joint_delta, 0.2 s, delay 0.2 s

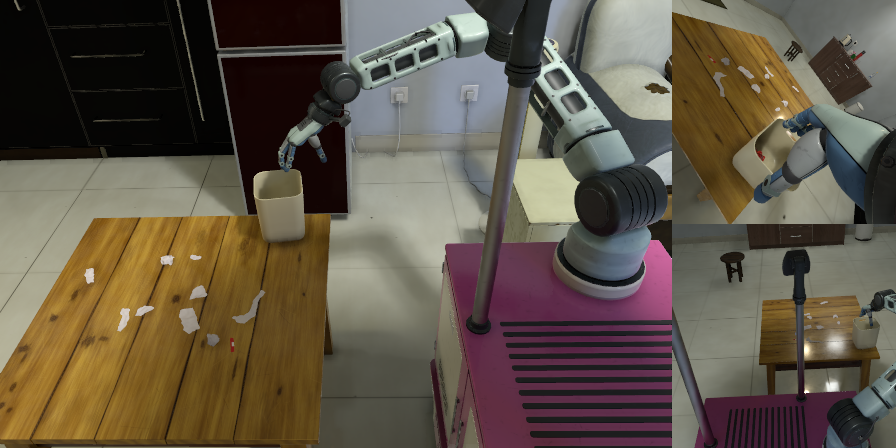R joints -21 59 77 95 -59 40 -2, 481 605 791, 1 0 -100, -34 94 0, 81, tips 13 -10 103, 18 86 105, 3 89 105, -11 90 102, -24 87 86. Camera -687 468 1517, 78 4 -62, 2 -100 -4

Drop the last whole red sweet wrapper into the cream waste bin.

R539467522550518493512500t500500500i500503499m500500500r500500500l500499501
